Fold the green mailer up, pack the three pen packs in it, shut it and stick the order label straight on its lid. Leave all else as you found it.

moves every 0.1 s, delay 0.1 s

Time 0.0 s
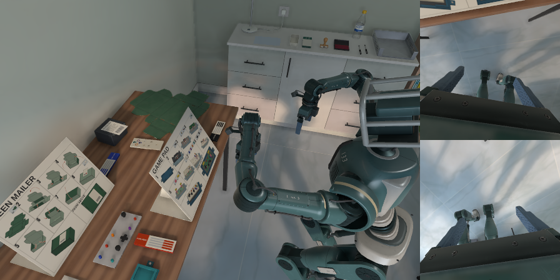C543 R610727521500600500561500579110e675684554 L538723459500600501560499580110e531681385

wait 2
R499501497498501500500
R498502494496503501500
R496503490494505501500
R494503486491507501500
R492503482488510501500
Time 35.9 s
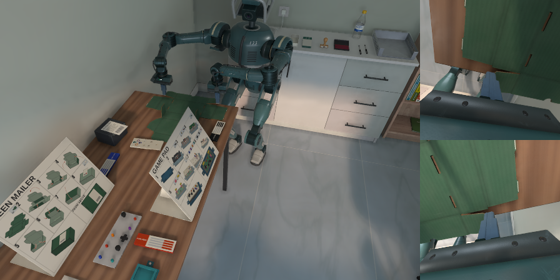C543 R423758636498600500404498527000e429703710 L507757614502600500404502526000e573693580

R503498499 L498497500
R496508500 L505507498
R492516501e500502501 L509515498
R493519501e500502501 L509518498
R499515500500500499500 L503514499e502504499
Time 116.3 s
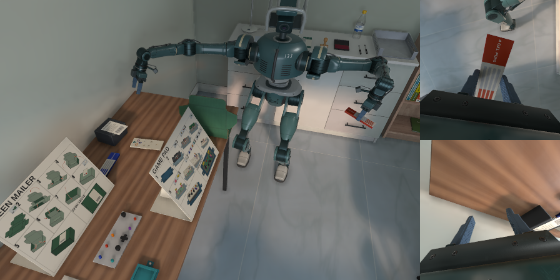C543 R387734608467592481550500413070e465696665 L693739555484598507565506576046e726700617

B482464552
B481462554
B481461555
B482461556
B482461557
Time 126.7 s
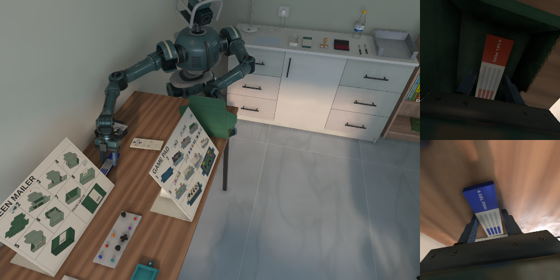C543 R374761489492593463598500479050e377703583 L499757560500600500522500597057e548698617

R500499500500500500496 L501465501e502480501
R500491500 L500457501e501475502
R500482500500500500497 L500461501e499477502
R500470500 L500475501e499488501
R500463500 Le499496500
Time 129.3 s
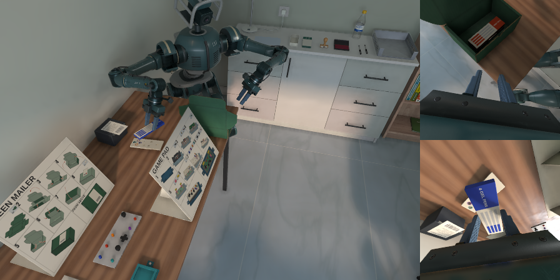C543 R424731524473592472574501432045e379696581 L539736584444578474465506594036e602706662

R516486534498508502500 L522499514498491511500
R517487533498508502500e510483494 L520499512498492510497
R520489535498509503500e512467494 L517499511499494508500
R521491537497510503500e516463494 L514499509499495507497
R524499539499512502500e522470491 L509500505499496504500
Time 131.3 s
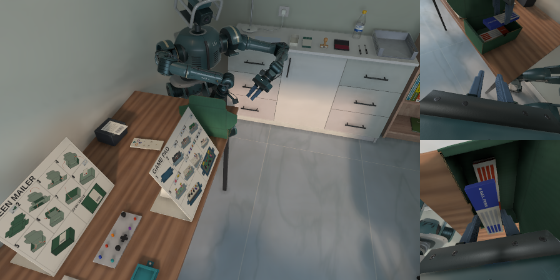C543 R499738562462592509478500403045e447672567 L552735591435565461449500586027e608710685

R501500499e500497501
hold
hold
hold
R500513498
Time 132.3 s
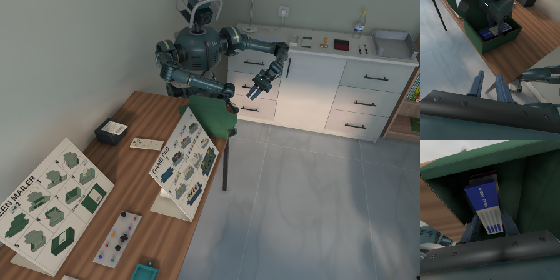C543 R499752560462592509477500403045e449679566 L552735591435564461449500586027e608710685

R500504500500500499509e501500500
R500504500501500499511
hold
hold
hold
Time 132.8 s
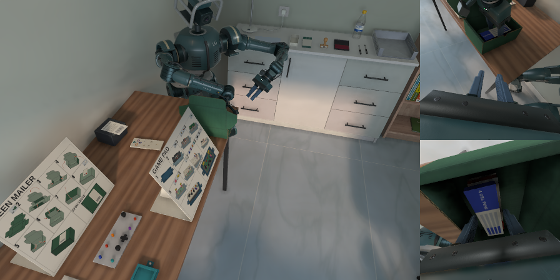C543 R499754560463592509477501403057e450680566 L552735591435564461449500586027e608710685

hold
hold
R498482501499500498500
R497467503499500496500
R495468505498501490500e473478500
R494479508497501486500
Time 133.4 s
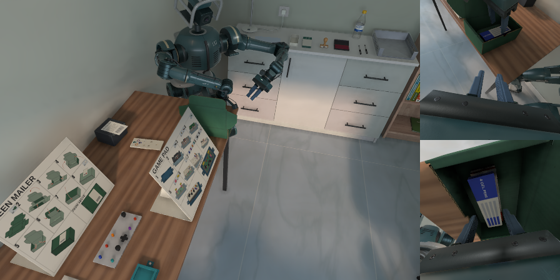C543 R499745561468594508477500403057e446676566 L552735592435564461449501586027e608710685

R493485509497500483500
R493489510497500482500
R494491508497500485500
R495493507498500488500
hold
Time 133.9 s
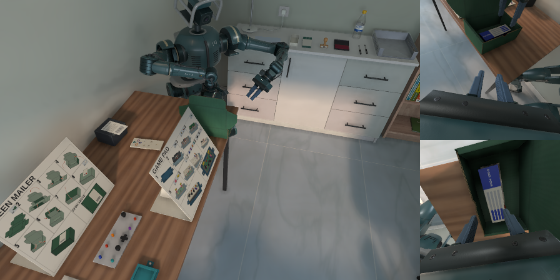C543 R495738566496600501477500403057e425670566 L552735591434564461449500586027e608710685

R499499501500500498500
hold
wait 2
B500503494
B500508483
B500514471
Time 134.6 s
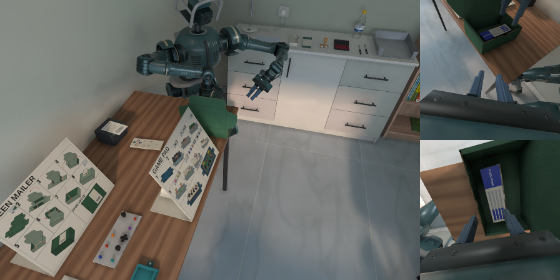C543 R495738567500600500477500403057e421671567 L552735591434565461449500586027e608710684

B501519460
B501523449
B501527440
B502531432
B502534427
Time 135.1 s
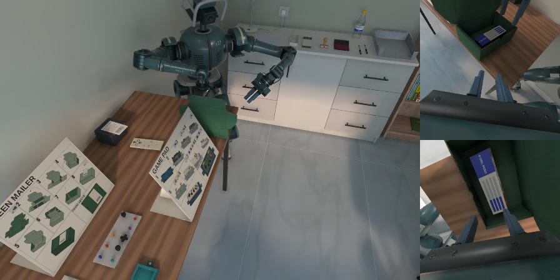C543 R486738569500600500461501408057e414671581 L547735584429565472464500593027e617710667

B502535424
B503535422
B503535423
B502534426
B502532430
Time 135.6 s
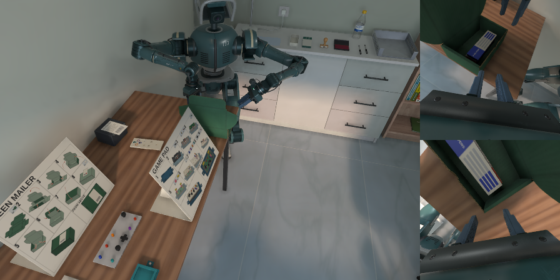C543 R473738577501600500437501423057e407671609 L535735574424565493492500600027e626710634

B502529436
B501526443
B501522452
B501517462
B500512474
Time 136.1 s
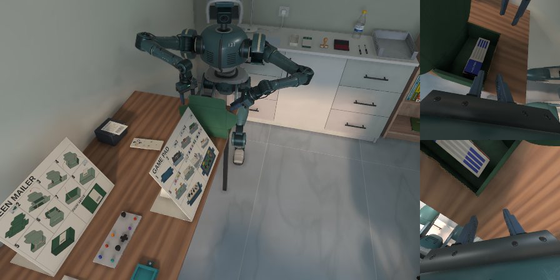C543 R465738586501600500421500439057e407671632 L524735569424564511515500599027e627710606

B500506486
hold
hold
hold
hold
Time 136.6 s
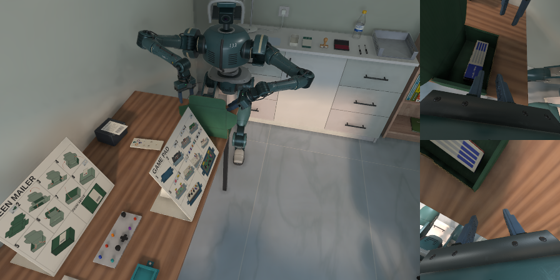C543 R463738588501600500418501443057e408671637 L522735568425565515520500598027e626710600

hold
R497499491497497496485 L495512503500502500500
R494499482494493491500 L491524506501505500493
R492499477493491488500 L489531506
R493498476493490487500 L491529504500501500478
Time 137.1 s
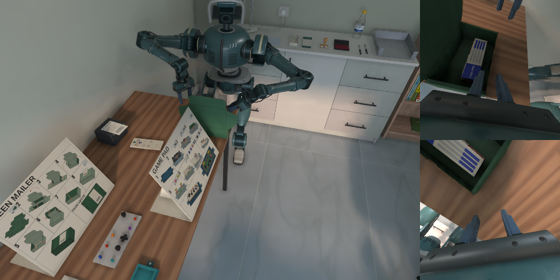C543 R461737584507600496421503439043e406673639 L520740569426564518523500597022e624712599

R493497475492490487500 L495519502
R492498474491490488500 L498508500
R491498474491490488500e493514504
R492498474492490487500e495514502
R492497474492490487500e497517499
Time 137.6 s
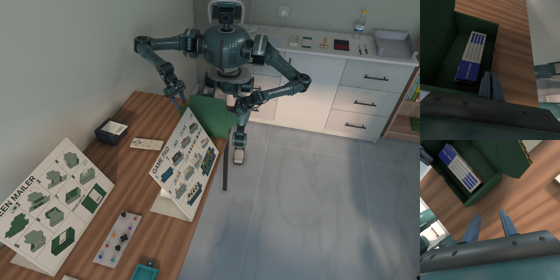C543 R456736571530594484435508424042e400681642 L517748570426564518524500597003e623716599

R492498474492490487500e498517499
R492498474491490487500
R492498474491490487500
R492498475492490487500
R493497474492489487500
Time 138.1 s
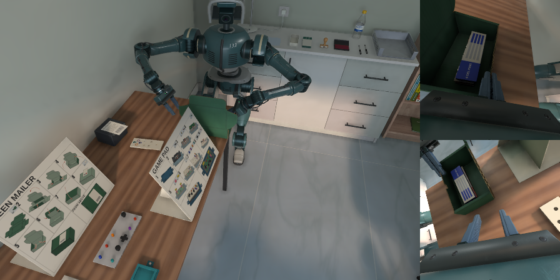C543 R451735557555581478453509412042e400691641 L517748570426564518524500597003e623716599

R495496473491489488500
R497495473491490488500
R500495475492491488500
R505496477493492489500
R516498484496495493500
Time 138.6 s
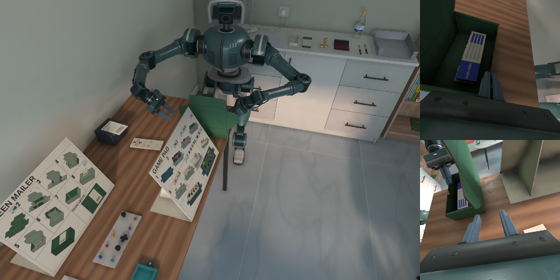C543 R448733544575563480472502404042e409700629 L517748570426564518524500597003e623716599

R524500494e508500494
R519500507e490497509
R511500518
R509500522
R513500519
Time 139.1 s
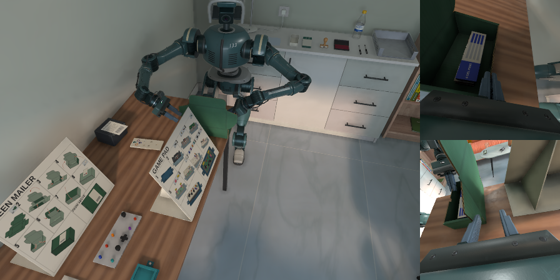C543 R457732543580557481476500403041e410701628 L517748570426564518524500597003e622716599

R518500514
R521500510500500500500
R523500506
R524500502500500500496
R522501498e506499494
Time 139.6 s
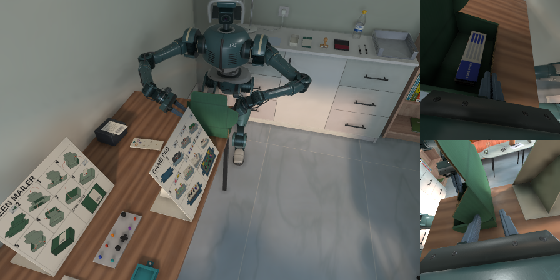C543 R466732550579558480476500403041e406702633 L517748570425564518523500597003e623716599

R519502496500500499487e508498491
R516502494
R513502493500500500487
R510502493
R509502495500500500490
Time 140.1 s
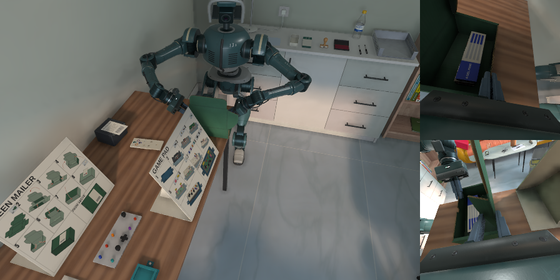C543 R474733547580557480476500403020e409701629 L517748570425564517522500597003e623715599

R507502496500500500484
R505502497
hold
R504502498
hold
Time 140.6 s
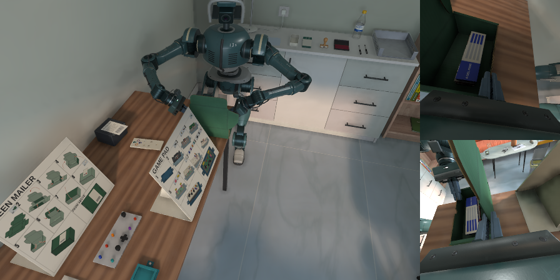C543 R476733546580557481477499403005e411702628 L518748570425564517522500597003e623715599

hold
R503501500501502500513
R502501501501502500527
R499501502
R495500503500501500523
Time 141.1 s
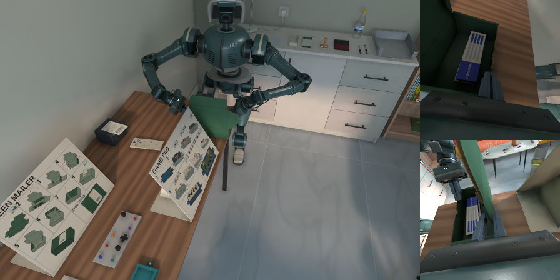C543 R477733546580558481477500403019e411702628 L518748570425564517522500597003e623715599

R491499505
R486499507 L499503502500501500520
R480499507
R477499509500500500486
R483500521500499501500e482495519 L500499500
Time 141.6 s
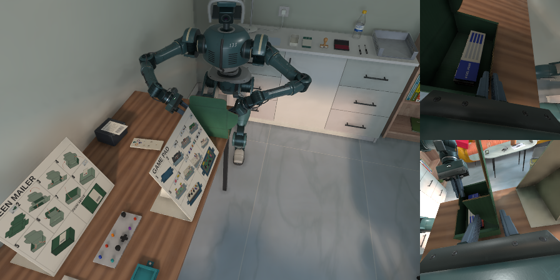C543 R471733549579558480476500403042e407702632 L517749570426564518523500597012e623716599

R492502535500499502500 L500496500
R503507542500500503500 L500486500
R513513544501499503500 L502477499500500500520
R527517538501499503500 L515479493e507488503
R536517528501499504500 L528485486501500501500e512491509
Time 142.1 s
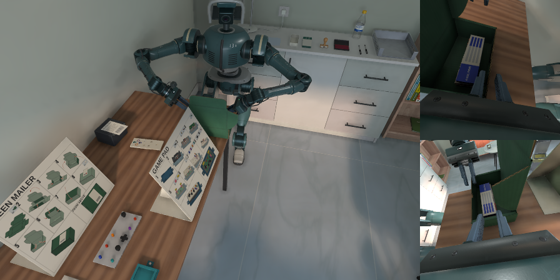C543 R469736567577561481477500403028e397701645 L517743570426564518524500597027e623715599

R536514520 L534489477501500502500e510494508
R529512514501499502492 L531491470501500502500e504496503
R519520507 L525492461500499502500e495499495
R512526501500500500472 L519494456500499502500e486501487
R505520499500500500500 L517495453e481500483
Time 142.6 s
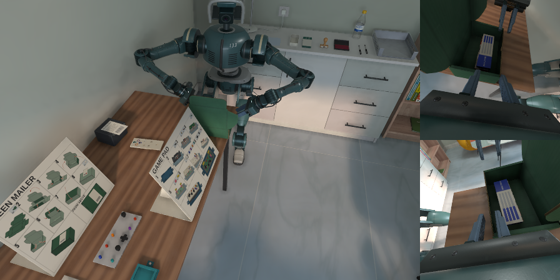C543 R486744577575564483478500402020e398701643 L532737556424562518523500597043e626711600

R502508499 L516495454500500502500e477498480
L513494454e472495478
L508494453500499501500
L496493455501499501500
L485493461500499502500
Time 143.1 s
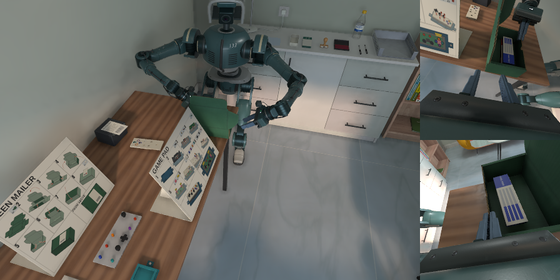C543 R487749576575564483478500402002e399704642 L539733531421559518523500597043e611710590

L476496478
L474499498
L483500513
L495501521
L499500524e528504512
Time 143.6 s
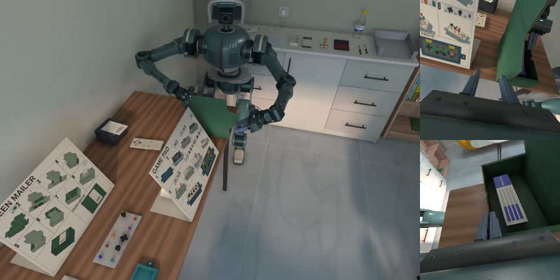C543 R487749576575564483478500402002e399703642 L529731524420557518522500597043e599709584

L495500522
L489500520
L484501518
L480500514
L478500510501500500496
